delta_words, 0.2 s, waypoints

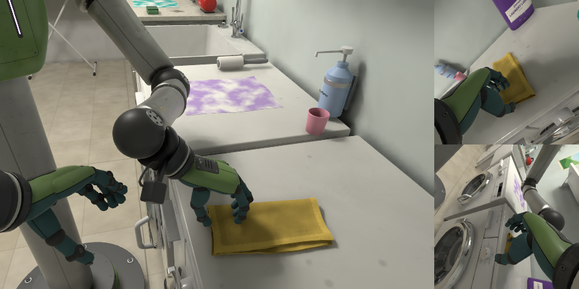R -156 346 280, 46 89 8, 0 -9 100, 73, tips 15 3 124, 21 91 125, 4 90 125, -13 91 122, -27 93 108. L 30 418 368, 14 99 2, -98 14 -13, 40, tips 15 -20 124, 21 -74 125, 4 -74 125, -13 -74 122, -28 -76 110. Camera 1300, 3 57 82, 100 -5 0

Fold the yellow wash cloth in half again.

R right 0 open 1t500500500i500500500m500500500r500500500l500500500 L down 13 tipaway 0 open 1t500500500i500500500m500500500r500500500l500501500
